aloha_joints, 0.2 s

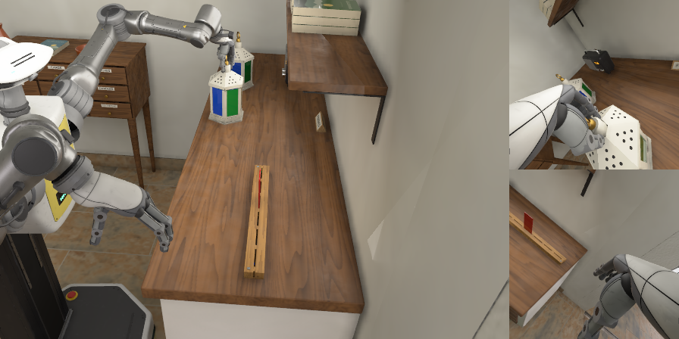R joints 10 101 36 113 -79 94 -148, 405 -389 1179, 0 0 -100, 100 0 0, 104, tips 9 -10 133, 25 112 135, 7 113 135, -11 113 131. L joints 121 100 -113 108 74 -89 91, 561 603 1114, 0 0 -100, -42 -91 0, 26, tips 15 -28 134, 26 -70 135, 6 -70 136, -11 -47 60. Torso joints 619. Base. Camera 583 -923 1703, 6 82 -58, 100 -4 4
[2.109, 1.738, -1.979, 1.879, 1.300, -1.552, 1.593, 0.25, 0.015, -0.028, 0.134, 0.026, -0.070, 0.135, 0.006, -0.070, 0.136, -0.011, -0.047, 0.060, 0.167, 1.767, 0.630, 1.980, -1.379, 1.637, -2.582, 1.00, 0.009, -0.010, 0.133, 0.025, 0.112, 0.135, 0.007, 0.113, 0.135, -0.011, 0.113, 0.131, 0.619, 0.000, 0.000, 0.000]

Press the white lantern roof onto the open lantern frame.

[2.097, 1.737, -1.982, 1.889, 1.286, -1.540, 1.581, 0.11, 0.013, -0.051, 0.127, 0.024, -0.060, 0.132, 0.006, -0.058, 0.131, -0.011, -0.046, 0.061, 0.167, 1.766, 0.631, 1.981, -1.379, 1.638, -2.582, 1.00, 0.009, -0.010, 0.133, 0.025, 0.112, 0.135, 0.007, 0.113, 0.135, -0.011, 0.113, 0.131, 0.619, 0.000, 0.000, 0.000]
